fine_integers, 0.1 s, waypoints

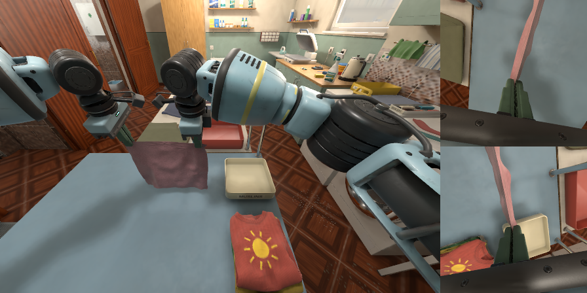R 541 66 1076, 20 0 -98, 98 0 20, 2. L 549 281 1076, 21 -1 -98, -98 1 -21, 2. Base. Head 0 39. Camera 188 0 1349, 78 0 -63, 0 -100 0
54145,6645,107562,21157,21119,2098,191,54900,28099,107600,-20977,21228,-2321,188,0,0,0,-7,6820

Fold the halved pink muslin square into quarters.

55384,6658,106200,21173,21125,2052,0,56141,28156,106314,-21014,21182,-2300,0,-36,72,0,-7,6837
